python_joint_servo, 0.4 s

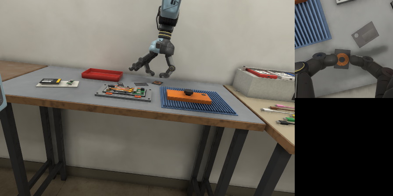R joints 62 65 46 68 139 -75 104, 672 -507 41, -14 12 -98, 52 85 3, 23, tips 0 -25 158, 30 125 157, 0 22 160, -30 124 157. Torso joints 475. Camera -128 -285 254, 90 -21 -37, -19 -98 10
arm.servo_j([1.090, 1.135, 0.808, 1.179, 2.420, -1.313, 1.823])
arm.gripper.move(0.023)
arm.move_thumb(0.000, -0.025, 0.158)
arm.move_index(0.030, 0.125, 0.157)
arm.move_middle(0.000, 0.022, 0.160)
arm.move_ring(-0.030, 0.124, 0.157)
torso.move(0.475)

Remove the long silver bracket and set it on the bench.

arm.servo_j([1.195, 1.009, 0.857, 1.506, 2.388, -1.258, 1.808])
arm.gripper.move(0.018)
arm.move_thumb(0.000, -0.024, 0.157)
arm.move_index(0.030, 0.125, 0.158)
arm.move_middle(0.000, 0.018, 0.160)
arm.move_ring(-0.030, 0.125, 0.157)
